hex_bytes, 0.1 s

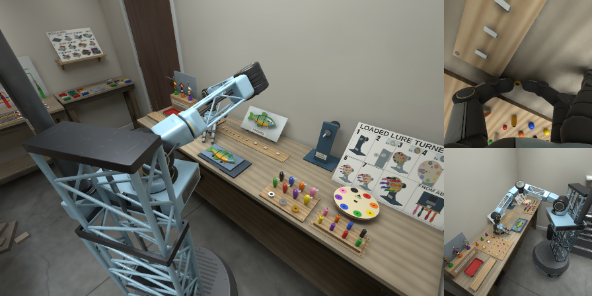R -92 768 1232, 0 100 0, -25 0 -97, 15, tips 0 -20 158, 30 125 157, 0 18 160, -30 122 160. Base. Camera 773, -3 59 81, 100 4 0

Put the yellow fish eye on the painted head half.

800800800800800800EA78008197FF8008008008007F2800800800800800800800
